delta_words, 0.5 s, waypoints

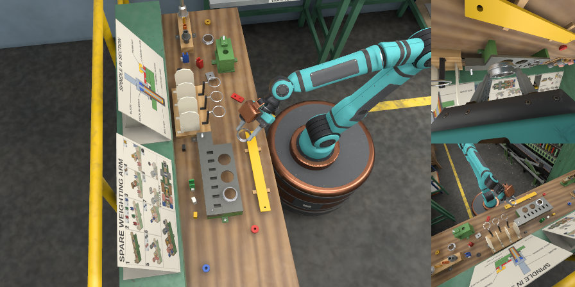R 120 1283 696, -59 61 -54, 68 1 -73, 52. Camera 2227, 0 89 45, 100 0 0

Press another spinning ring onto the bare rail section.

R left 50 near 130 tipnear 1 ccw 7 close 10
